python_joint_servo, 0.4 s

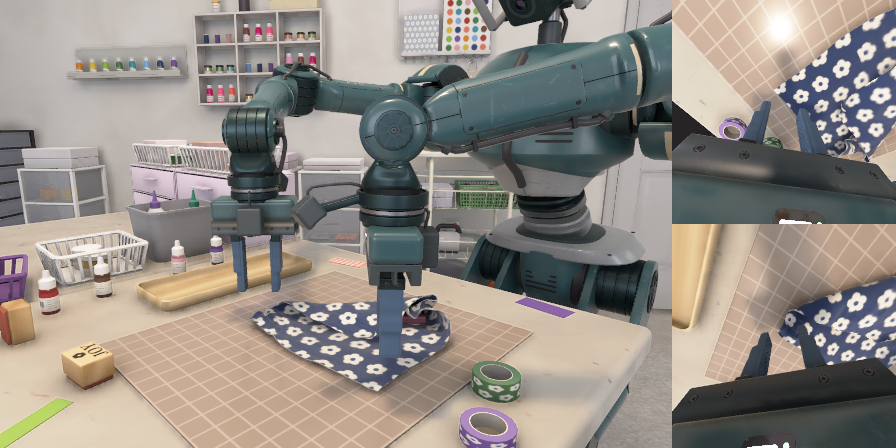R joints 98 26 -112 73 -77 75 -1, 554 -156 60, -1 0 -100, -71 70 1, 36. L joints 96 16 -109 69 -78 76 5, 553 80 61, 0 -1 -100, -71 -70 0, 36. Torso joints 271. Base. Camera 889 360 271, -67 -71 -21, -73 68 -1
right.servo_j([1.708, 0.450, -1.952, 1.282, -1.347, 1.305, -0.011])
right.gripper.move(0.036)
left.servo_j([1.675, 0.279, -1.896, 1.206, -1.364, 1.323, 0.096])
left.gripper.move(0.036)
torso.move(0.271)
base.move(0.000, 0.000, 0.000)

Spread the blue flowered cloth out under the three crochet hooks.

right.servo_j([1.684, 0.437, -1.956, 1.259, -1.356, 1.285, -0.016])
left.servo_j([1.650, 0.262, -1.900, 1.169, -1.370, 1.311, 0.079])
